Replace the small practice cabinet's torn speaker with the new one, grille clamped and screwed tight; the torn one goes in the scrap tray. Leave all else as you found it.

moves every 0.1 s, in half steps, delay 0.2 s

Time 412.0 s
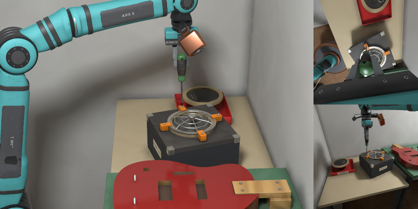C528 R517685660500600500600500496031

R500500503500616500500
R498500501500572500500
hold
hold
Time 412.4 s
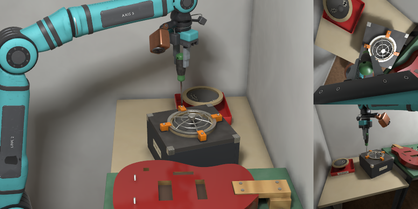C528 R517685661500600500567500426031

hold
hold
R499494498
R499488498500494500500
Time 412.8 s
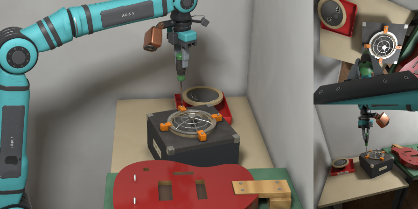C528 R517685661500600500556500417031

R499486498500456500500
R496488498500410500500
R496494498500374500500
R496496498500356500500
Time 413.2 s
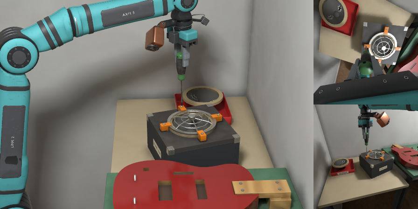C528 R517684661500600500564500423031

R498498497500350500500
R498496497502348499500
R499496498502348499500
R499496498502348499500
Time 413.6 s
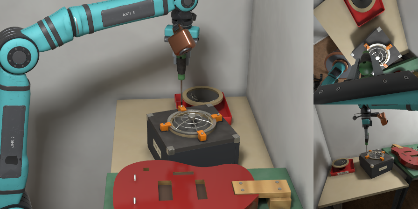C528 R517684661499600500599501489031

R499496498500348497500
R500498497500346497500
R499498498502346499500
R500498500500346500500
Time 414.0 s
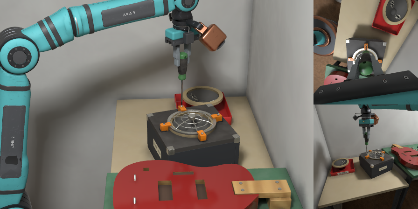C528 R517684660499600500575501566031

R500498500500348500500
R500496500500348500500
R500496500502348499500
R498496501500346500500
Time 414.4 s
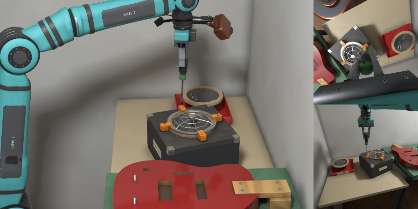C528 R518684660500600499502501600031

R500496503501346502500
R500496503501346502500
R500496503501348502500
R497498502500348500500
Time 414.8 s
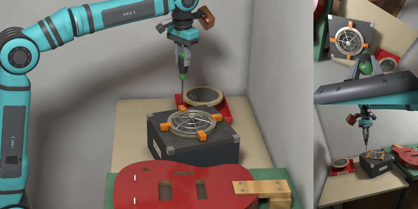C528 R518684660500600499427501568031

R497496502500348500500
R497498502500346500500
R497498502500352500500
R496504501498388501500
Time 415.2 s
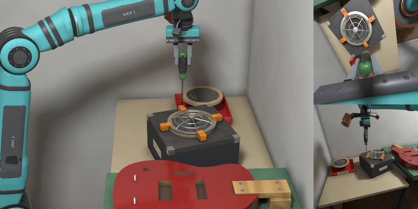C528 R518684661501600500400501493031

R496508501498438501500
R497510500498512501500
R499506498500578500500
R499502498500622500500
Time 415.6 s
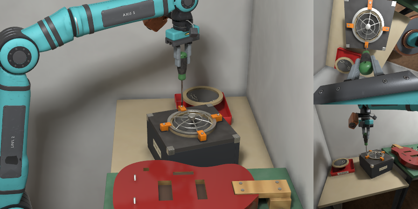C528 R518685661500600500420500440031

R498500497500642500500
R498500497500650500500
R498500497500652500500
R496500498500654500500
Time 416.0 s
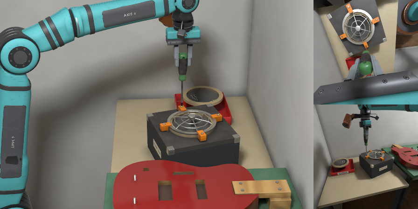C528 R518685661500600499400500497031

R496500498500654500500
R496500498499654498500
R494500499499654498500
R494500499499654498500
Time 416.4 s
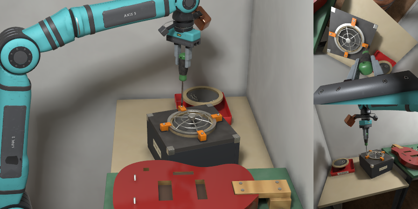C528 R518685660499600500430500571031

R494500499500656500500
R494500499502656499500
R494500499500654500500
R494500502500654500500
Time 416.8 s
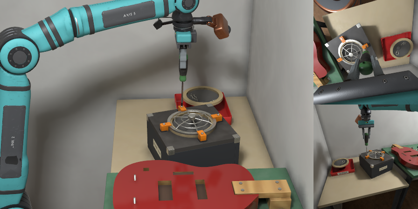C528 R518685660499600500506500600031

R494500502500654500500
R495500503500654500500
R495500503500654500500
R497500502500654500500
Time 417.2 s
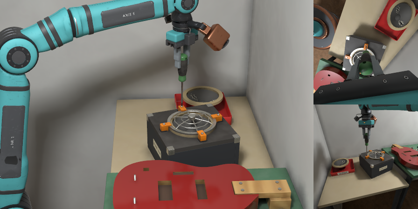C528 R517685660500600500578500563031

R498500504500654500500
R498500504500656500500
R500500503500656500500
R500502503500654500500
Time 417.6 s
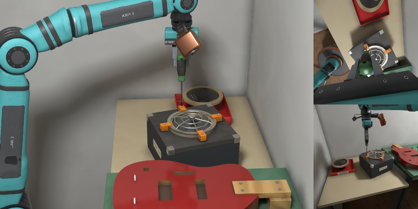C528 R517685661500600500599500486031

R497496500500492500500
hold
hold
hold
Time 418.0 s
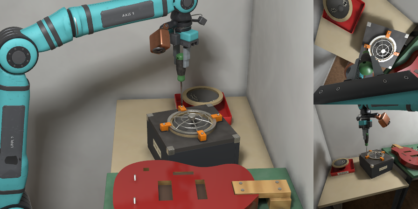C528 R517685661500600500575500434031

hold
R497496500499490498500
hold
R497496500500498500500
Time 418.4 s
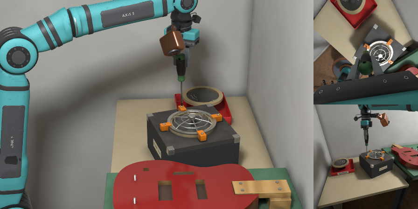C528 R517685661500600500591500458031

R497496500500506500500
R497492500500512500500
R497486500
R497482500
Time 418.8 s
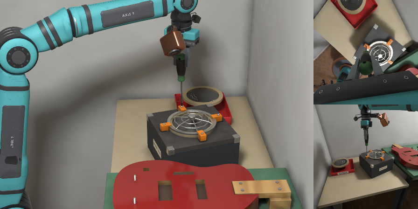C528 R517685661500600500591500458031

hold
R497490500500502500500
hold
hold
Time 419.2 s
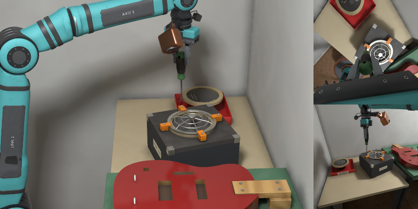C528 R517684661500600500589500455031

hold
R493496500502498499500
R486498500504494499500
R467510502513484498500
R444526504523474498500
